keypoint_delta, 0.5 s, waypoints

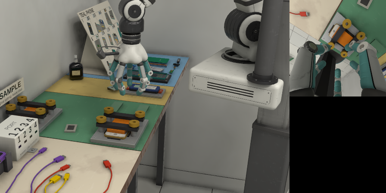R -33 477 1262, 0 100 0, 52 0 85, 70, tips 0 -43 147, 41 -14 146, 26 35 146, -25 35 147, -41 -13 147. Base. Camera 654, 1 37 93, 100 -3 0

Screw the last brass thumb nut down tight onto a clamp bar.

done
